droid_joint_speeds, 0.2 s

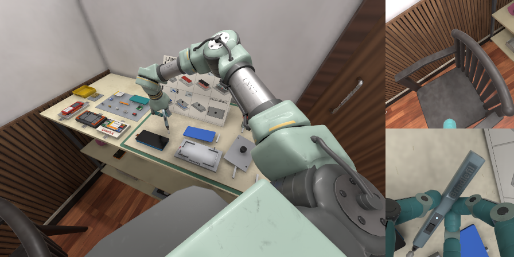R joints 104 23 -126 77 -111 79 -41, 632 -233 94, 20 -24 -95, -32 -93 16, 9, tips 0 -19 146, 6 7 143, -6 7 144. L joints 119 2 81 142 56 138 101, 353 489 335, 79 20 -58, 35 -92 16, 142, tips 0 82 147, 71 -41 147, -71 -41 147. Torso joints 382. Base. Head -33 47. Camera 93 -44 577, 57 -38 -73, -55 -83 0

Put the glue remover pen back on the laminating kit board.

[-0.19, -0.02, 0.11, -0.52, 0.48, -0.01, -1.55, 1.00, 0.000, 0.000, 0.000, 0.000, 0.000, 0.000, 0.000, 0.000, 0.000, 0.00, 0.00, 0.00, 0.00, 0.00, 0.00, 0.00, 0.00, 0.000, 0.000, 0.000, 0.000, 0.000, 0.000, 0.000, 0.000, 0.000, 0.000, 0.000, 0.000, 0.00, 0.00, 0.00]
